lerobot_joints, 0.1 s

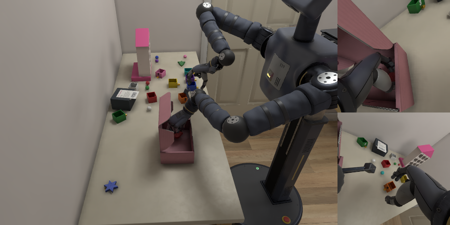R joints 112 40 -120 144 58 -105 143, 403 -216 184, 13 -11 -99, 74 -65 17, 55, tips 15 12 124, 24 81 125, 6 82 125, -10 40 66, -21 39 60. L joints 70 6 -97 87 33 -85 100, 537 -56 20, 1 0 -100, -98 -19 -1, 30, tips 15 -20 124, 24 -64 125, 6 -67 125, -10 -43 56, -22 -42 51. Torso joints 710. Base. Camera 699 831 849, -11 -78 -62, -99 16 -2
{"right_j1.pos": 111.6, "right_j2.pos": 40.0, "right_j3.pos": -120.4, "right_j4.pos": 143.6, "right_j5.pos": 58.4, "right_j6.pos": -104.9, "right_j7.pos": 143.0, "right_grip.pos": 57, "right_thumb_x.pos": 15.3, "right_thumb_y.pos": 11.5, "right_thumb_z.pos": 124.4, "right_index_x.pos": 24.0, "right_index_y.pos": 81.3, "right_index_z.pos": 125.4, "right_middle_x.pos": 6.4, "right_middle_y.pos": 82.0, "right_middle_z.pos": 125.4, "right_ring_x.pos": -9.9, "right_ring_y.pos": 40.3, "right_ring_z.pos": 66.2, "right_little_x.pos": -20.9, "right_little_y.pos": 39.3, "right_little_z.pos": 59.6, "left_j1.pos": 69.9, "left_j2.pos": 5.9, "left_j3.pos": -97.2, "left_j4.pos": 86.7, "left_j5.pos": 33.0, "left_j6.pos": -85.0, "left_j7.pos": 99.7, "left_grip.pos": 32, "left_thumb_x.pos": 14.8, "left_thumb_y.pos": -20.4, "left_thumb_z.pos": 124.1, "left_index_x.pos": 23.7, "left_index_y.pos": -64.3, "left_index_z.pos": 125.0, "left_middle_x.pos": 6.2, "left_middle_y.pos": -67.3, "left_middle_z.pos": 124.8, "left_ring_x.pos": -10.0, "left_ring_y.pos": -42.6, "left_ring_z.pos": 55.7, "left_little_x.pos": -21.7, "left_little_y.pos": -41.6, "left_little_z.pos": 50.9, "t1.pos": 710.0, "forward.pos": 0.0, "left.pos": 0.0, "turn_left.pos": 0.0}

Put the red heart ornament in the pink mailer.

{"right_j1.pos": 111.6, "right_j2.pos": 40.0, "right_j3.pos": -120.4, "right_j4.pos": 143.5, "right_j5.pos": 58.4, "right_j6.pos": -104.9, "right_j7.pos": 142.9, "right_grip.pos": 58, "right_thumb_x.pos": 15.4, "right_thumb_y.pos": 11.3, "right_thumb_z.pos": 124.4, "right_index_x.pos": 23.9, "right_index_y.pos": 81.5, "right_index_z.pos": 125.4, "right_middle_x.pos": 6.4, "right_middle_y.pos": 82.4, "right_middle_z.pos": 125.4, "right_ring_x.pos": -10.0, "right_ring_y.pos": 40.4, "right_ring_z.pos": 66.1, "right_little_x.pos": -20.6, "right_little_y.pos": 39.4, "right_little_z.pos": 59.6, "left_j1.pos": 69.9, "left_j2.pos": 5.8, "left_j3.pos": -97.2, "left_j4.pos": 86.5, "left_j5.pos": 33.1, "left_j6.pos": -84.9, "left_j7.pos": 99.5, "left_grip.pos": 30, "left_thumb_x.pos": 14.8, "left_thumb_y.pos": -19.4, "left_thumb_z.pos": 124.1, "left_index_x.pos": 23.7, "left_index_y.pos": -65.3, "left_index_z.pos": 125.0, "left_middle_x.pos": 6.2, "left_middle_y.pos": -68.3, "left_middle_z.pos": 124.8, "left_ring_x.pos": -10.1, "left_ring_y.pos": -42.5, "left_ring_z.pos": 55.8, "left_little_x.pos": -21.1, "left_little_y.pos": -41.1, "left_little_z.pos": 51.6, "t1.pos": 709.9, "forward.pos": 0.0, "left.pos": 0.0, "turn_left.pos": 0.0}
